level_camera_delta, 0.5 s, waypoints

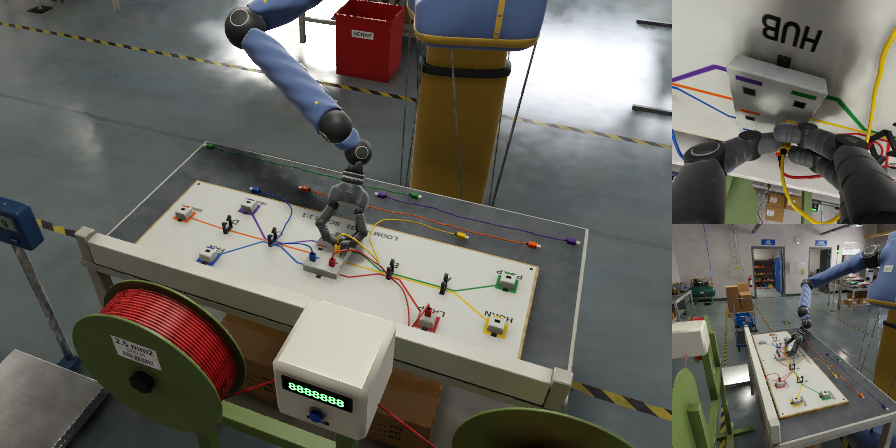R 2 1115 1230, -21 80 -56, 97 11 -22, 0, tips 0 -14 161, 15 -3 156, -15 16 161. Base. Camera 1184, 0 64 76, 100 0 0

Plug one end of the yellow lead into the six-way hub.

R499511499506499500500t500521484i500494495m500477487 B500500500
